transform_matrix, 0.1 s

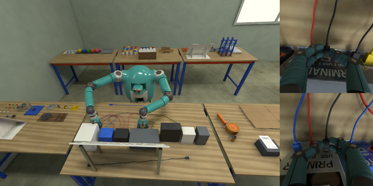R 550 -379 911, 5 6 -100, -5 100 5, 12, tips 0 -15 144, 12 15 146, -12 14 146. L 552 57 909, 3 -5 -100, 0 100 -5, 11, tips 0 14 144, 12 -14 146, -12 -14 146. Base. Camera 1312 119 1966, -78 -7 -63, -6 100 -4
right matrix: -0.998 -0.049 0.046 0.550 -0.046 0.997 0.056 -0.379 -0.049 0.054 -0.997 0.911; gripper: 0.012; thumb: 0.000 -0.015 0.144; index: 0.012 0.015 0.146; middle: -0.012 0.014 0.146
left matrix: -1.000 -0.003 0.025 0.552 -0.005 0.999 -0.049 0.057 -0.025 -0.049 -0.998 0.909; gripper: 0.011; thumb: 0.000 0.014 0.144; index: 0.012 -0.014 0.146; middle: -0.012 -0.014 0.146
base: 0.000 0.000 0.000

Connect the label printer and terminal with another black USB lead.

right matrix: -0.998 -0.048 0.047 0.552 -0.045 0.997 0.055 -0.378 -0.050 0.053 -0.997 0.911; gripper: 0.001; thumb: 0.000 0.012 0.130; index: 0.012 -0.006 0.136; middle: -0.012 -0.010 0.135
left matrix: -1.000 -0.004 0.027 0.554 -0.005 0.999 -0.049 0.057 -0.026 -0.049 -0.998 0.909; gripper: 0.000; thumb: 0.000 -0.012 0.130; index: 0.012 0.010 0.134; middle: -0.012 0.010 0.134
